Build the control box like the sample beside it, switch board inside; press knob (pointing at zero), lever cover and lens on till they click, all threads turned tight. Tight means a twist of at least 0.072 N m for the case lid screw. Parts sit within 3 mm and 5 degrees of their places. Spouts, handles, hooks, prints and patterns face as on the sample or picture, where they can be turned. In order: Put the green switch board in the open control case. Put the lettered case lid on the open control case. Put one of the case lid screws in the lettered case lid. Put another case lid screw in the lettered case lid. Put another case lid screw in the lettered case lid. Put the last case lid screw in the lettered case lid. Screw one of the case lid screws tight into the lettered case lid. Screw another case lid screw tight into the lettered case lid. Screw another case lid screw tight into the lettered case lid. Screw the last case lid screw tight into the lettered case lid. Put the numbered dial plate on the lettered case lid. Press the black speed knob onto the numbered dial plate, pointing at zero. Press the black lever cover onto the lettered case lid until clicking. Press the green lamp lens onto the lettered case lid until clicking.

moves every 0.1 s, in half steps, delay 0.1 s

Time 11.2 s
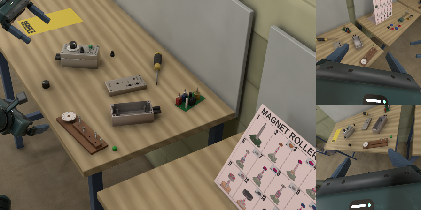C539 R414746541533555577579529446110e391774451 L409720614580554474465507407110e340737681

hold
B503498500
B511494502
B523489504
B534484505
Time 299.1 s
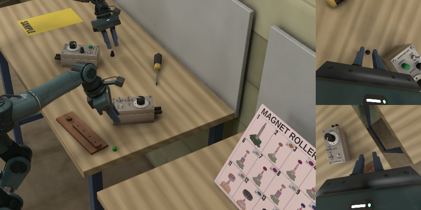C539 R472781577543590507515500401025e396729518 L459800717529588463421500439025e368749749

R494500490
hold
hold
hold
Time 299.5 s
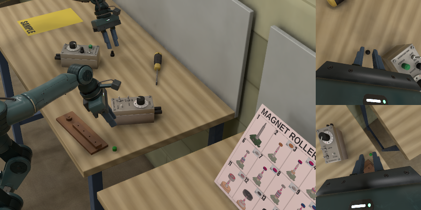C539 R470780573543590505513500401025e394729516 L459800717529588463421500439025e368748749

L500502500
L499504498
L497508499
L496510500
L496516500
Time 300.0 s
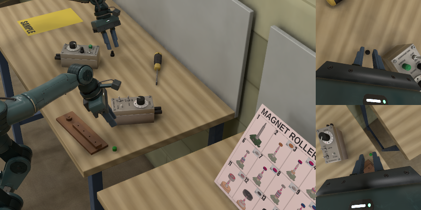C539 R470780573543590505513500401025e394729516 L458802717529588463421500439025e368749749

L497522499
L497524499
L500520500
L500514500
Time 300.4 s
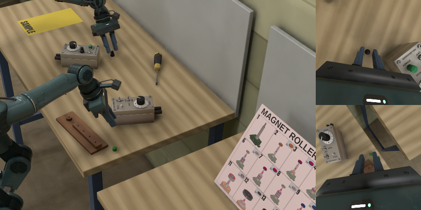C539 R470780573543590505513500401025e394729516 L458806717529588463421500439025e367750749

L500508500
L500504500
hold
L500500500500500500475
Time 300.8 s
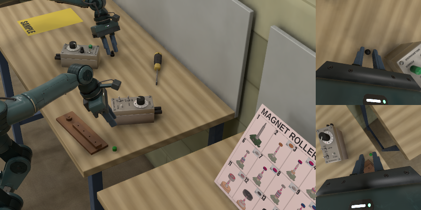C539 R470780573543590505513500401025e394729516 L458807717529588463421500439025e368751748

L500500500
hold
hold
hold
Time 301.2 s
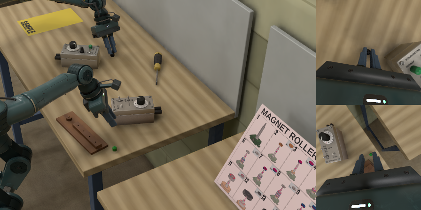C539 R470780573543590505513500401025e394729516 L458807717529588463421500439010e368751748

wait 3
L500496500
L500492500
L500484500
L500476500
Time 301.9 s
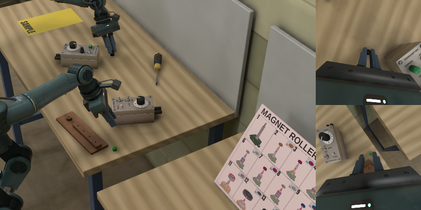C539 R470780573543590505513500401025e394729516 L458806717529588463421500439010e368751748

L502464495500498500500
L503456485500496500500
L507454464500494500500
L513458440500492500500
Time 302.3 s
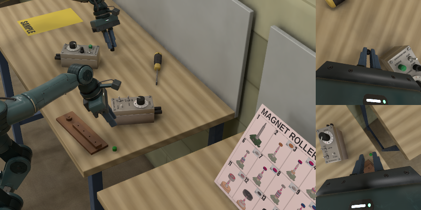C539 R470780573543590505513500401025e394729516 L458797713530588464423500437010e368748749

L518468417501490502500
L522478401501488502500e541496475
L524484395500486500500e549496468
L525484392500486500500
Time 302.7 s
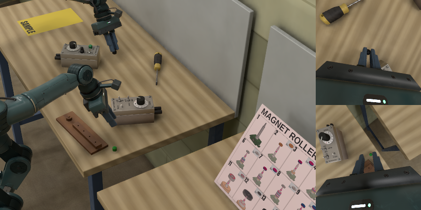C539 R470780573543590505513500401025e394729516 L463791693532589467428500430010e377747744

L525484392500488500500
L525484392500488500500
L523484393500488500500
L522484392499488498500
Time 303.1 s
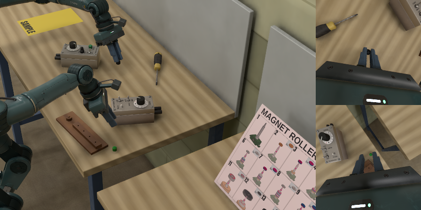C539 R470780573543590505513500401025e394729516 L468788673535589470434500425010e386747736

L525484392499488498500
L525484392500486500500
L525484392500486500500
L525484392499488498500
